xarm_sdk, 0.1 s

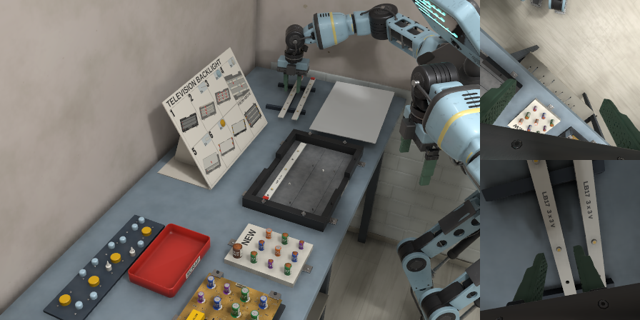R 448 -654 49, -2 0 -100, -92 40 1, 36. L 342 200 315, -1 -2 -100, -2 100 -2, 110. Base. Camera 831 1127 1025, -8 -81 -59, -100 10 1
right.set_servo_cartesian([448.4, -654.1, 49.3, 179.3, -0.5, -113.5])
right.set_gripper_position(277)
left.set_servo_cartesian([341.6, 200.3, 315.5, -178.7, -0.9, -179.1])
left.set_gripper_position(850)
base.move(0.0, 0.0, 0.0)

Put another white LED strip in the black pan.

right.set_servo_cartesian([450.1, -654.3, 34.1, 179.3, -0.5, -113.5])
base.move(0.0, 0.1, 0.0)
